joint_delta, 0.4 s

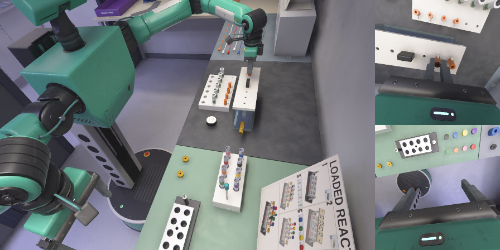R joints 11 95 18 119 -71 112 -147, 381 -479 321, 0 0 -100, 0 -100 0, 110. L joints 99 47 -96 92 -84 90 44, 634 286 177, 0 0 -100, 0 100 0, 14. Torso joints 630. Base. Camera 680 -546 748, -30 61 -74, 95 28 -15

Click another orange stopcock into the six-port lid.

R498503500499501497499500 L494500499500497495500486 B500500500
